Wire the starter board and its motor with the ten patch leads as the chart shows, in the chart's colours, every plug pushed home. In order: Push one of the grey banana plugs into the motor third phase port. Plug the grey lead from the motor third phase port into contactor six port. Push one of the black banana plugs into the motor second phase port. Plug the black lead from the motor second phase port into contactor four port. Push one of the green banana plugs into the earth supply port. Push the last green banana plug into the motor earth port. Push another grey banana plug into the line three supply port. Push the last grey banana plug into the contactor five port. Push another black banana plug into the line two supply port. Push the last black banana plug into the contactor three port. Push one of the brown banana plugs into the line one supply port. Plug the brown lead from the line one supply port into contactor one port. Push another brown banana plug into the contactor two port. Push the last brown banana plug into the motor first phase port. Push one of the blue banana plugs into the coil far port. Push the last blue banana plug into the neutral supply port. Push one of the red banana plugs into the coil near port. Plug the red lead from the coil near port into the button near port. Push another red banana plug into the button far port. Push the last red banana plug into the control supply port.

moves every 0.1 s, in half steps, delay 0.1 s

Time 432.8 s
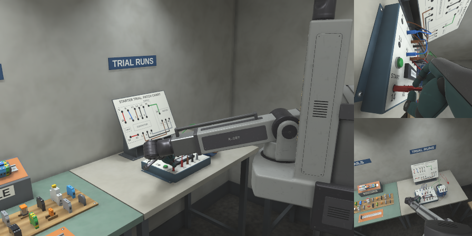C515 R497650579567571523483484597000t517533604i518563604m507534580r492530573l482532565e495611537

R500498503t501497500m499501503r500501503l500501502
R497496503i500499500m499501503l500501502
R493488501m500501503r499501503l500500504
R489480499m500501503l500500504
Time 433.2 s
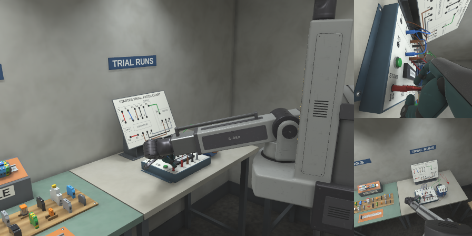C515 R497649579567571523483484597008t518528604i518568605m506535583r492531576l482533567e495611537

R486472499t499501500m500501503l500500502
R483464498t499502500i500498500l500500501
R477448500497496500500t500505500i501495499
R476436509496490501500t501503498i501496498r500500498
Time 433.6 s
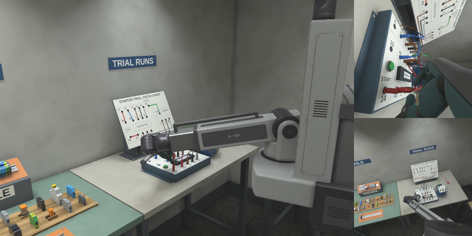C515 R493642578567571523483485597007t517529604i518567605m506536586r491532579l482532570e493606536

R489438540487474503500t500499500i500499500r500500499
R504448572478458502500t500502500i500499500
R513460592474446503500t500503499i501495498m500500499r500499498l501500500
R516472600473442504500t500499500i500499500m500500501r501500500l500500501
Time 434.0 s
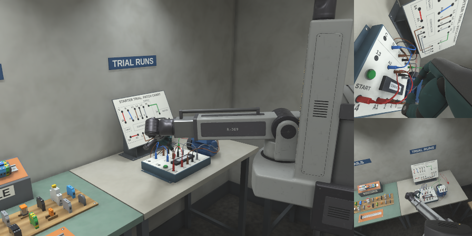C515 R492630588560575529461496592003t518532604i518564605m506536586r491532578l482532570e497592542

R520482605471442505500t499500500i500499500
R524488606472442507500t500500501i500502501
R533490607472440507500
R543492607472440507500r499500500
